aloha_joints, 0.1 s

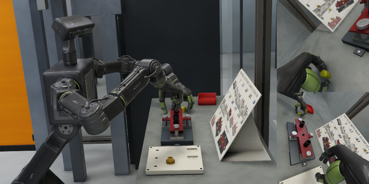R joints 84 58 -61 110 91 -77 6, 468 -195 185, 1 0 -100, 70 71 0, 34, tips 15 22 124, 24 71 126, 6 71 125, -10 40 66, -21 39 60. L joints 71 65 -75 104 68 -56 24, 521 283 24, -1 0 -100, -94 33 1, 32, tips 15 -24 124, 24 -70 125, 6 -70 125, -10 -40 66, -21 -39 59. Torso joints 392. Base. Camera 525 -1689 703, -12 95 -28, 99 10 -7
[1.235, 1.131, -1.304, 1.823, 1.182, -0.971, 0.411, 0.33, 0.015, -0.024, 0.124, 0.024, -0.070, 0.125, 0.006, -0.070, 0.125, -0.010, -0.040, 0.066, -0.021, -0.039, 0.059, 1.468, 1.016, -1.062, 1.921, 1.589, -1.337, 0.112, 0.35, 0.015, 0.022, 0.124, 0.024, 0.071, 0.126, 0.006, 0.071, 0.125, -0.010, 0.040, 0.066, -0.021, 0.039, 0.060, 0.392, 0.000, 0.000, 0.000]

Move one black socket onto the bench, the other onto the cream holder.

[1.243, 1.131, -1.299, 1.824, 1.195, -0.981, 0.401, 0.33, 0.016, -0.023, 0.124, 0.024, -0.070, 0.125, 0.006, -0.070, 0.125, -0.010, -0.040, 0.066, -0.021, -0.039, 0.059, 1.467, 1.011, -1.064, 1.922, 1.585, -1.336, 0.117, 0.36, 0.015, 0.022, 0.124, 0.023, 0.071, 0.126, 0.006, 0.071, 0.125, -0.010, 0.041, 0.065, -0.021, 0.039, 0.060, 0.392, 0.000, 0.000, 0.000]
